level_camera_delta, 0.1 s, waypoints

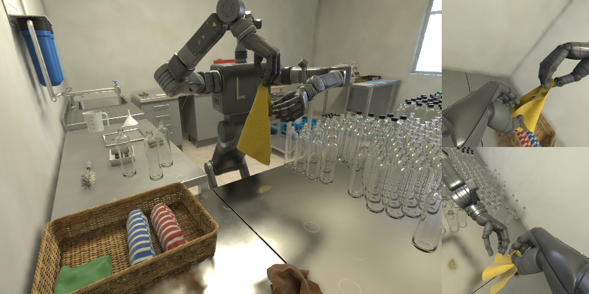R 134 92 749, 0 99 12, 91 5 -41, 0, tips 14 48 120, 23 56 125, 3 56 125, -13 51 122, -27 53 109. L 169 181 768, -94 27 -19, -20 0 98, 23, tips 15 -28 124, 21 -66 125, 4 -66 125, -12 -66 121, -28 -69 110. Base. Camera 604, -2 38 93, 100 4 0

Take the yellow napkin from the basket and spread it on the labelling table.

R501500500t505518490i497484493m501492496r500500500l500501500 L483507497500499499499t500500500i500500499m500501500r500500500l500499500 B500500500
